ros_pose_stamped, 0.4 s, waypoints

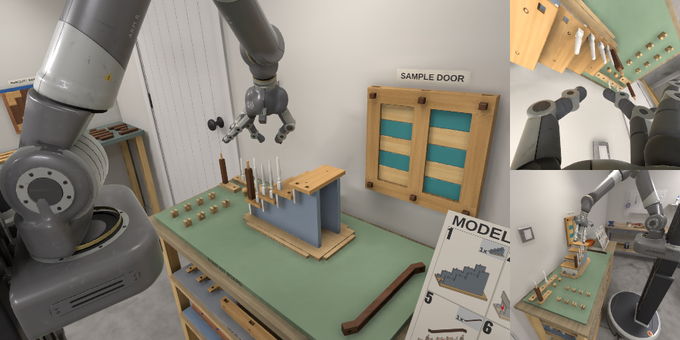R 580 255 328, 19 34 -92, -74 66 9, 29, tips 0 -27 175, 30 121 160, 0 25 178, -30 114 166. Base. Camera 93 -557 647, 43 81 -41, 86 -50 -11
pose: {position: {x: 0.5804, y: 0.2551, z: 0.3282}, orientation: {x: -0.392, y: 0.898, z: 0.120, w: 0.160}}
gripper: {position: 0.0286}
thumb: {thumb_x: 0.0000, thumb_y: -0.0271, thumb_z: 0.1753}
index: {index_x: 0.0303, index_y: 0.1212, index_z: 0.1602}
middle: {middle_x: 0.0000, middle_y: 0.0249, middle_z: 0.1781}
ring: {ring_x: -0.0303, ring_y: 0.1143, ring_z: 0.1657}
base: {forward: 0.0000, left: 0.0000, turn_left: 0.000}

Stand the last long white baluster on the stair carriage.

pose: {position: {x: 0.6250, y: 0.3979, z: 0.2621}, orientation: {x: -0.410, y: 0.881, z: 0.137, w: 0.190}}
gripper: {position: 0.0294}
thumb: {thumb_x: 0.0000, thumb_y: -0.0277, thumb_z: 0.1752}
index: {index_x: 0.0303, index_y: 0.1252, index_z: 0.1567}
middle: {middle_x: 0.0000, middle_y: 0.0254, middle_z: 0.1780}
ring: {ring_x: -0.0303, ring_y: 0.1209, ring_z: 0.1595}
